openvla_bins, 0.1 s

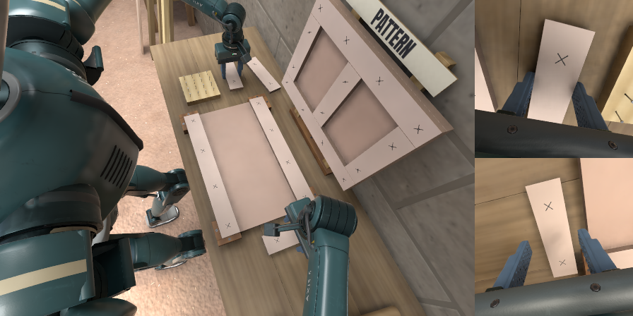R 141 185 555, -5 43 90, -34 -86 39, 61. L -21 -314 842, -5 43 90, -96 24 -17, 49. Base. Camera 646, 5 -43 -90

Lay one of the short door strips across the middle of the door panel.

128 128 128 128 128 128 142 130 131 114 129 126 121 89 128 128 128
